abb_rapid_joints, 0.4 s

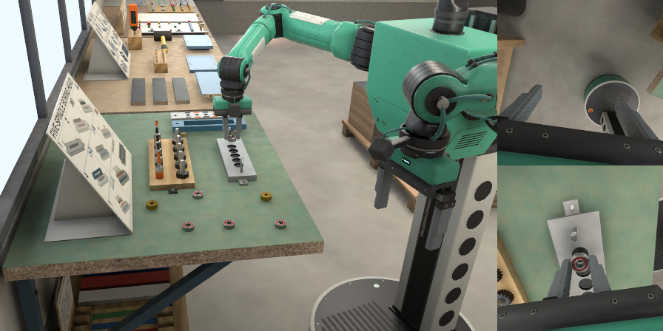R joints 100 75 -112 122 -94 79 -29, 454 -381 60, -1 0 -100, -97 24 1, 26. L joints -26 119 29 107 115 -82 29, 508 430 258, 0 0 -100, 0 -100 0, 110. Torso joints 622. Base. Camera 1015 911 675, -39 -80 -46, -91 42 4
T_ROB_R: MoveAbsJ [99.9,75.1,-111.7,122.1,-94.3,78.5,-29.2], vmax, fine, tool0;
T_ROB_R: g_MoveTo 26.5;
T_ROB_L: MoveAbsJ [-26.1,119.2,29.2,107.1,115.0,-82.4,29.3], vmax, fine, tool0;
T_ROB_L: g_MoveTo 110.0;
Set_torso [622.0];
Set_base [0.0,0.0,0.0];

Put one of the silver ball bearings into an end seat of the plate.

T_ROB_R: MoveAbsJ [100.2,74.4,-114.9,121.8,-95.6,75.9,-28.7], vmax, fine, tool0;
T_ROB_R: g_MoveTo 0.0;
T_ROB_L: MoveAbsJ [-26.0,119.2,29.3,107.1,115.1,-82.6,29.3], vmax, fine, tool0;
Set_torso [620.9];
